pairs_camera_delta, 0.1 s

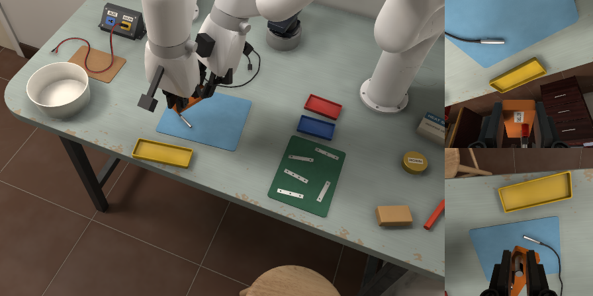R -96 -104 904, -1 56 83, -89 -38 25, 14. L -40 -143 951, -34 73 59, 64 64 -43, 29. Camera 1679, 1 -56 -83

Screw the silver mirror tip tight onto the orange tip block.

R: position x=+4 y=+1 z=-1 rotation rx=+0.4 ry=-18.0 rz=-26.5 | L: position x=+0 y=+0 z=+0 grip=-29
